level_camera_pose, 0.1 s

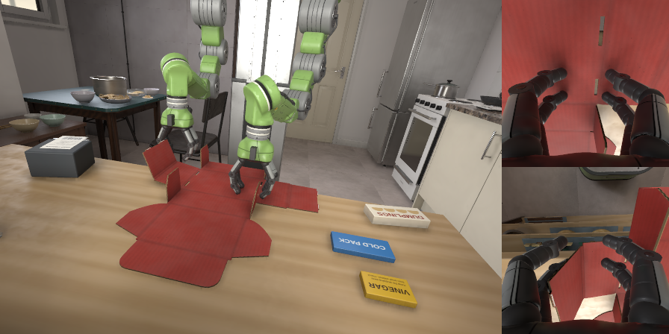R -209 308 773, -1 100 0, 98 1 -19, 46, tips 18 -31 147, 18 31 147, -18 31 147, -18 -26 146. L 32 335 623, -1 100 0, 98 1 -20, 50, tips 18 33 147, 18 -32 147, -18 -34 147, -18 33 147. Base. Camera 1103, 3 40 92, 100 -9 0
R448577443499600500598501481046t500500500i500500500m500500500r500500500 L508584406499600500598501480050t500500500i500500500m500500500r500500500 B500500500

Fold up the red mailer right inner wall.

R451570442507600498598492481046 L508586407500600500598500480059i500492502m500502500r500503501
